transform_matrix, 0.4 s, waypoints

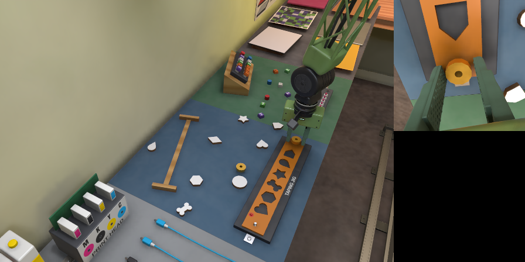R 552 -164 27, 0 0 -100, 99 14 0, 36. Base. Camera 449 649 753, 37 -65 -67, -87 -50 -1
matrix: -0.135 0.991 -0.004 0.552 0.991 0.135 0.003 -0.164 0.004 -0.003 -1.000 0.027; gripper: 0.036
base: 0.000 0.000 0.000

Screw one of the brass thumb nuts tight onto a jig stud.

matrix: -0.711 0.703 0.000 0.552 0.703 0.711 0.002 -0.164 0.002 0.001 -1.000 0.026
